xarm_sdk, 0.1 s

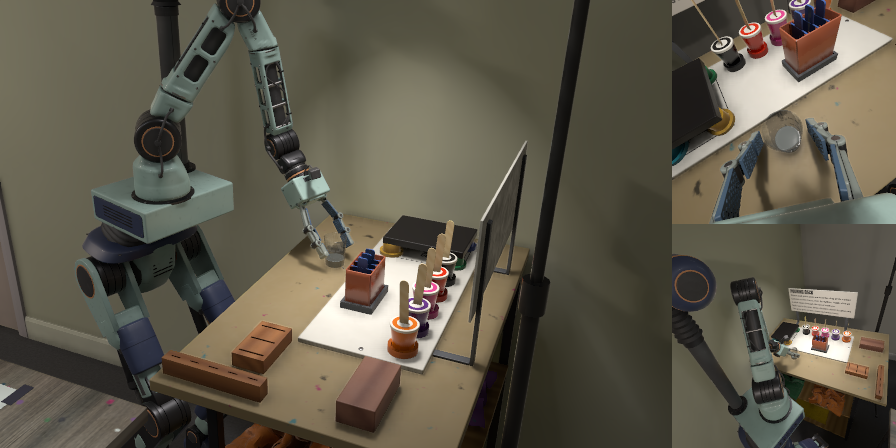R 387 225 53, 64 -3 -76, -5 -100 0, 76. Base. Camera 1317 -922 775, -57 71 -41, 77 64 2
arm.set_servo_cartesian([386.7, 224.6, 52.5, -179.8, -40.1, -3.1])
arm.set_gripper_position(468)
base.move(0.0, 0.0, 0.0)

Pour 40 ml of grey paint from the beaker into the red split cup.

arm.set_servo_cartesian([386.3, 224.2, 80.7, -179.7, -40.1, -3.2])
base.move(-0.1, 0.0, 0.0)
